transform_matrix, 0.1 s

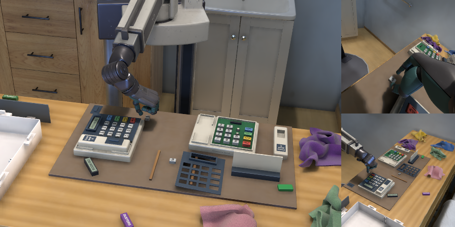R 469 -62 45, -20 0 -98, 1 100 0, 13, tips 15 25 122, 15 70 123, 6 36 86, -8 31 78, -18 32 70. Base. Camera 1986 -190 1025, -83 12 -54, 12 99 3
matrix: -0.979 0.011 -0.204 0.469 0.011 1.000 0.001 -0.062 0.204 -0.001 -0.979 0.045; gripper: 0.013; thumb: 0.015 0.025 0.122; index: 0.015 0.070 0.123; middle: 0.006 0.036 0.086; ring: -0.008 0.031 0.078; little: -0.018 0.032 0.070
base: 0.000 0.000 0.000

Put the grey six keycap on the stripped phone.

matrix: -0.979 0.010 -0.204 0.468 0.010 1.000 0.001 -0.062 0.204 -0.001 -0.979 0.033; gripper: 0.014; middle: 0.006 0.036 0.087; ring: -0.008 0.031 0.077
